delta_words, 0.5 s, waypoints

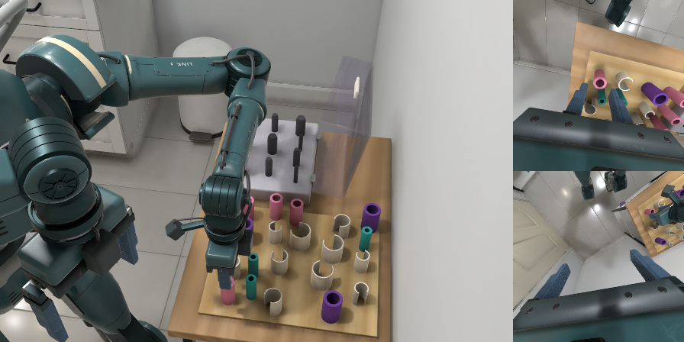R -185 598 391, 0 100 0, 52 0 85, 110. L -54 934 650, 0 100 1, 15 -1 99, 40. Base. Camera 1040, 0 72 70, 100 0 0

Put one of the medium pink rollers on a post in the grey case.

R right 0 L left 3 down 41 away 4 B500500500
